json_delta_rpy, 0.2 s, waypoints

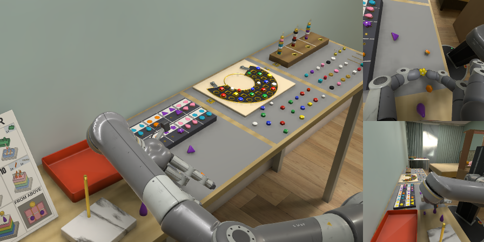R 543 -24 38, -46 -51 -73, -84 53 16, 12, tips 0 -20 158, 30 114 166, 0 16 160, -30 114 166. Base. Camera 217 899 939, 27 -76 -59, -93 -37 5

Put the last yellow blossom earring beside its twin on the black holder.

{"arm": {"position": {"x": 93.5, "y": -54.1, "z": 33.2}, "rotation": {"roll": 20.5, "pitch": -14.1, "yaw": 13.0}, "grip": 0.00, "thumb": {"thumb_x": 0.0, "thumb_y": 2.2, "thumb_z": -0.9}, "index": {"index_x": 0.0, "index_y": 0.1, "index_z": -0.1}, "middle": {"middle_x": 0.0, "middle_y": -2.3, "middle_z": -1.3}, "ring": {"ring_x": 0.0, "ring_y": 0.5, "ring_z": -0.4}}}
